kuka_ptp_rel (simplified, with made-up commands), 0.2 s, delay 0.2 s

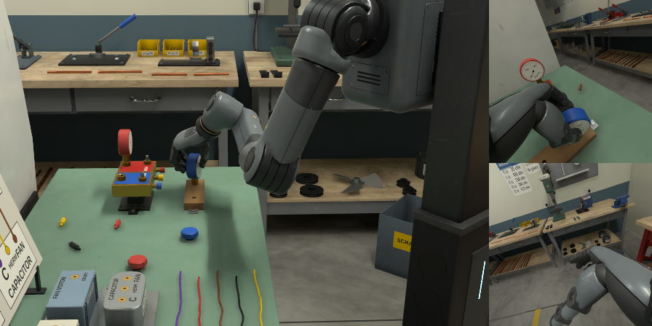R joints -64 31 44 144 -120 40 -111, 337 -377 287, 62 45 -64, 49 -86 -12, 96, tips 17 -13 122, 29 106 123, 6 107 125, -18 107 121. L joints 5 25 -31 102 -8 -65 85, 573 188 83, 21 -28 -94, -80 -61 0, 27, tips 17 -23 124, 25 -66 125, 6 -66 124, -14 -66 121. Torso joints 780. Base. Camera -709 1114 671, 71 -61 -35, -65 -76 0

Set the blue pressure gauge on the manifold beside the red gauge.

R: PTP_REL {A1 -0.03, A2 0.00, A3 0.01, A4 -0.02, A5 0.05, A6 -0.04, A7 -0.04}
L: GRIP(9.3)
L: SET_thumb({thumb_x 1.9, thumb_y -22.7, thumb_z -4.8})
L: SET_index({index_x -0.2, index_y 7.7, index_z -3.7})
L: SET_middle({middle_x 0.0, middle_y 1.1, middle_z -1.7})
L: SET_ring({ring_x 1.1, ring_y 2.4, ring_z 0.0})
